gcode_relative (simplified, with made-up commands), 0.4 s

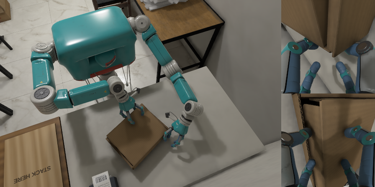R 488 44 117, 45 18 -88, 84 -42 34, 74, tips 0 -43 123, 43 0 123, 0 44 124, -43 0 123. L 669 174 50, 31 -63 -71, -85 14 -50, 46, tips 0 30 123, 30 0 124, 0 -30 123, -30 0 123. Base. Camera 811 -25 944, -46 16 -88, 39 92 -3

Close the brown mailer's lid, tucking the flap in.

T1 G91 G1 X-6.1 Y-2.8 Z-10.1 A-6.1 B14.8 C-1.1 S67.9
T1 M100 (middle) 0.0 -1.1 -1.0
T1 M100 (ring) -2.0 0.0 0.1
T2 G91 G1 X0.0 Y0.0 Z0.0 A0.0 B0.0 C0.0 S46.6
